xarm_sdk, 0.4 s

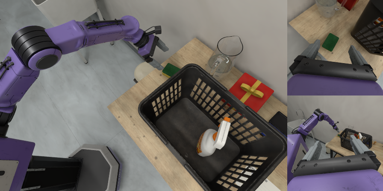R 326 -111 537, 26 94 -22, 95 -21 23, 94. L 599 586 156, 64 -12 -76, -17 -99 1, 94. Camera 624 129 813, -13 37 -92, 99 9 -11
right.set_servo_cartesian([326.4, -110.7, 537.2, 133.3, -71.4, 122.7])
right.set_gripper_position(850)
left.set_servo_cartesian([598.8, 586.4, 155.9, 179.6, -40.5, -9.5])
left.set_gripper_position(850)

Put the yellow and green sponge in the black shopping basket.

right.set_servo_cartesian([326.4, -110.6, 537.1, 133.4, -71.4, 122.6])
left.set_servo_cartesian([592.2, 612.9, 84.4, 179.7, -39.9, -7.6])
